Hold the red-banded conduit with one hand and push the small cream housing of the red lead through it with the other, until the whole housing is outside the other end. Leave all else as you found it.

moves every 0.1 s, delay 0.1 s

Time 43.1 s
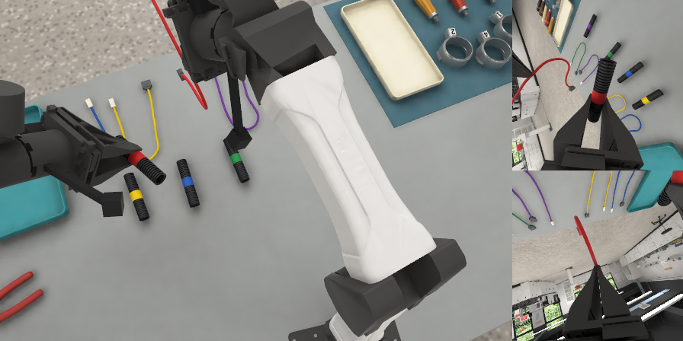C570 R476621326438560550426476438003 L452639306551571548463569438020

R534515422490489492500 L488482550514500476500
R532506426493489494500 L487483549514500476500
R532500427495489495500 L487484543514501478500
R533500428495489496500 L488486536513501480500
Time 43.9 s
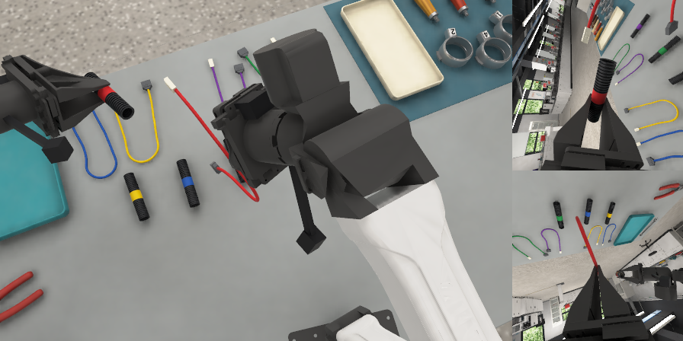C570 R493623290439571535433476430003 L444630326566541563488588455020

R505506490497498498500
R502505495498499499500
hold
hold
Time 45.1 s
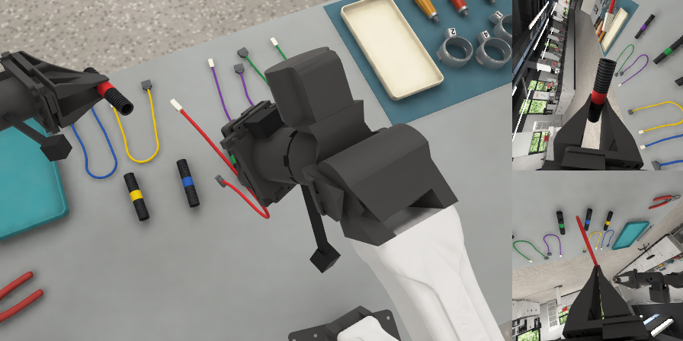C570 R494624287439572533433476429003 L444630327566539564489589456020

hold
hold
hold
hold
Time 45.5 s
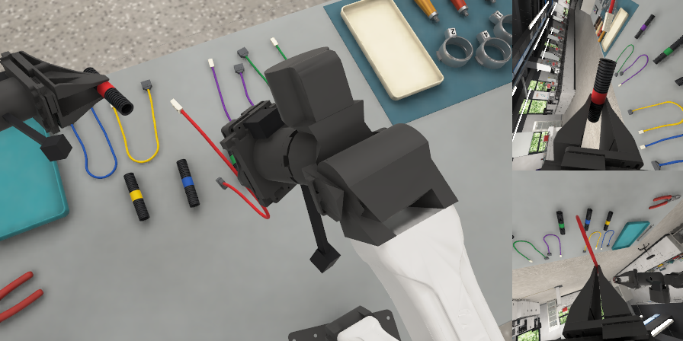C570 R494624287439572533433476429003 L444630327566539564489589456020

hold
R501501500 L507511503499502497500
R500499503500500500500 L513512505501503495500
R497499504 L520514510503503492500
R495499504500499500500 L524517516505503490500
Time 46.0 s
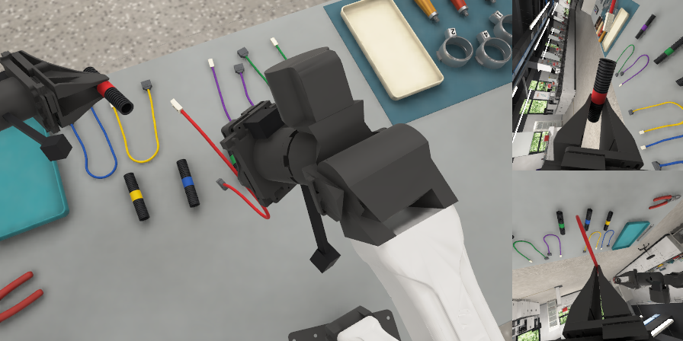C570 R494624287439572533433476430003 L445629327567537564490590458020

R494498505499498500500 L529517519506504488500
R493497506 L531515521507504487500
R494496506 L529510519508504488500
R494496504 L525506516508503489500
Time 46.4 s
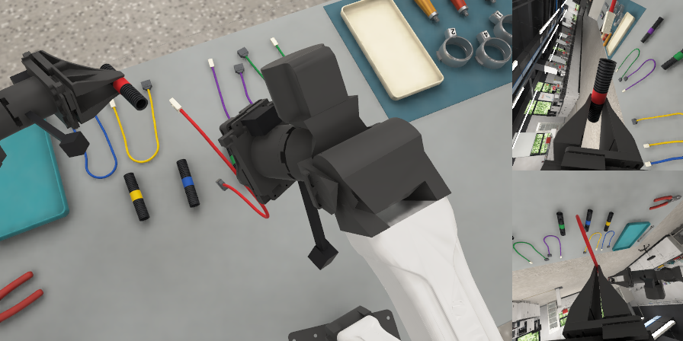C570 R493625288439573532433476430003 L451634332571529564497592462020

R496496502
L513502505
hold
L506505500501502497500
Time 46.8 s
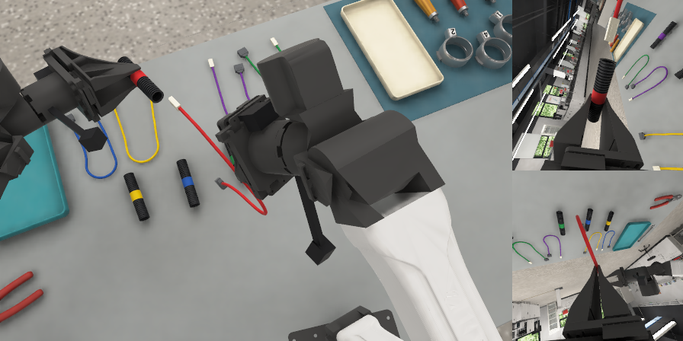C570 R493625289440573532433476430003 L455633336573521565502594467020

hold
hold
R496495502 L505514501498500499500
R495496503 L505517503497499500500
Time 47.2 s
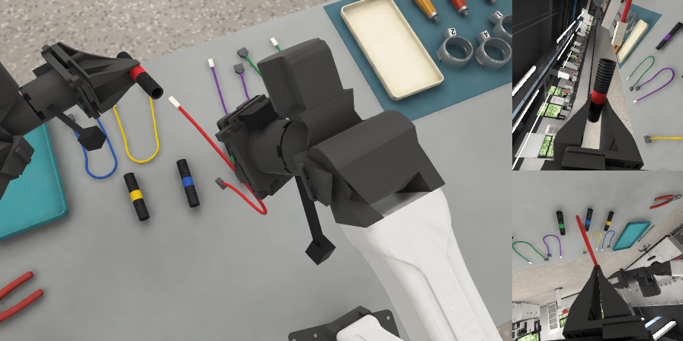C570 R493625289440573532433476430003 L455631336573518566504595470020

R494496504 L506518503497498501500
R493496505 L507518504
R492496506500498500500 L508517503497497501500
R492496507 L508517503
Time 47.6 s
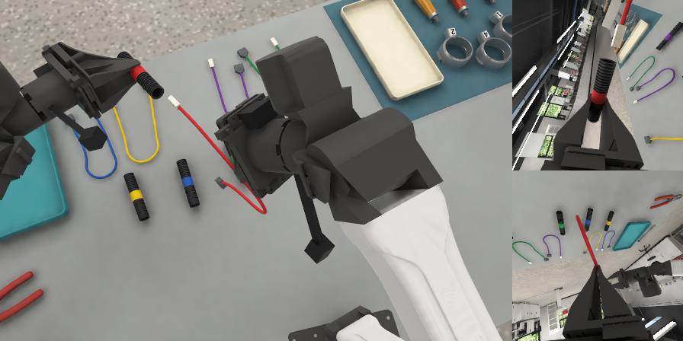C570 R492625290440573532433475430003 L455632336572518567504595470020

R492496506
R493497504
hold
hold
